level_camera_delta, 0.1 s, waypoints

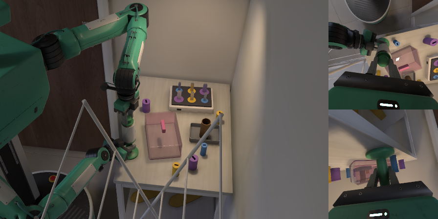R -107 1280 1030, 55 48 69, -78 0 63, 29. L -110 1106 1026, 0 100 0, 48 0 88, 31. Base. Camera 1334, 2 72 70, 100 -3 0

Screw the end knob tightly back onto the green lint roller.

R500500500500501500472 L500500500501602500470 B500500500
